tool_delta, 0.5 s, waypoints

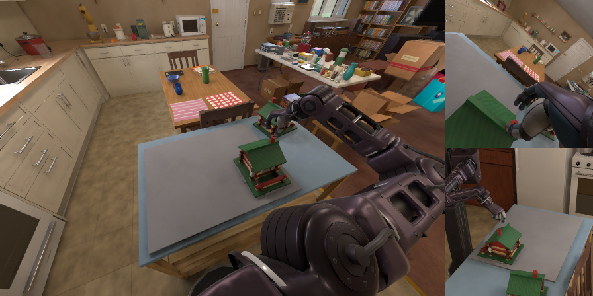R 196 366 457, -5 100 2, -37 -4 93, 33, tips 12 16 104, 20 62 105, 5 62 105, -8 34 55, -18 33 49. Base. Head -42 45. Camera 1442, 0 71 70, 100 0 0

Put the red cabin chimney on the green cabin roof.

R581477495500500500501t500500500m500501500r500500500l500500501 B500500500 E500500
